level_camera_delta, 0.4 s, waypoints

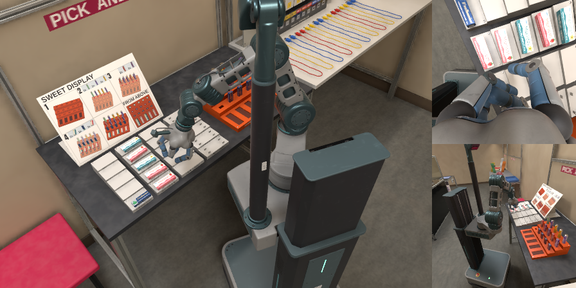R -215 937 868, -37 93 0, 32 13 94, 0, tips 0 23 127, 24 0 157, 0 -18 94, -22 0 157. Base. Camera 1875, -4 71 70, 100 6 0

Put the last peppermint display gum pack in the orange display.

R416504385453532507501t500505494i500500500m500495500r500500500 B500500500
